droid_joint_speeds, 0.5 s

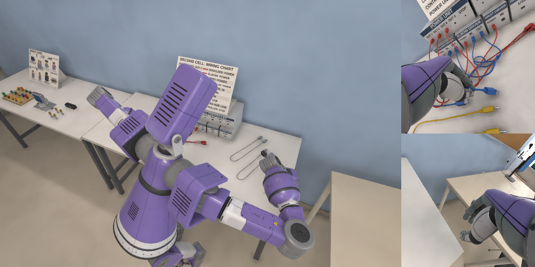R joints 82 71 -68 127 41 -88 94, 467 -307 192, 7 6 -100, 78 -62 2, 25, tips 15 27 124, 24 67 125, 7 66 125, -10 41 66. L joints 36 105 -74 136 -2 -50 124, 268 423 65, 1 1 -100, -84 -54 -2, 0, tips 16 -45 123, 24 -52 125, 7 -49 125, -11 -43 55. Torso joints 467. Base. Camera -219 -502 1113, 48 54 -69, 72 -69 -3

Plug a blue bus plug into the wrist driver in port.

[0.00, 0.00, 0.00, 0.00, 0.00, 0.00, 0.00, 0.73, 0.000, 0.000, 0.000, 0.000, 0.000, 0.000, 0.000, 0.000, 0.000, 0.000, 0.000, 0.000, 0.01, -0.20, 0.09, 0.11, 0.12, -0.30, -0.14, 1.00, 0.000, 0.000, 0.000, 0.000, 0.000, 0.000, 0.000, 0.000, 0.000, 0.000, 0.000, 0.000, 0.000, 0.000, 0.000, 0.000]
